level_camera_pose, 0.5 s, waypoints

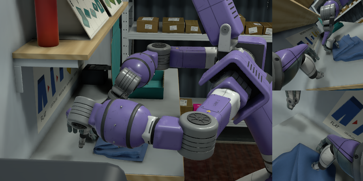R -113 627 1320, 9 100 -2, -98 9 17, 48, tips 15 15 124, 21 78 125, 4 79 125, -13 79 122. L -167 547 1149, -14 93 34, 21 36 -91, 45, tips 15 -17 125, 21 -77 126, 4 -77 126, -13 -77 122. Base. Camera 655, 0 33 94, 100 -1 0
R472657580509600498402509517048t500500500i500500500m500500500r500500500 L458637537486593534521536409045t500500500i500500500m500500500r500500500 B500500500

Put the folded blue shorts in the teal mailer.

R472658580509600498402509517048 Lm500501500
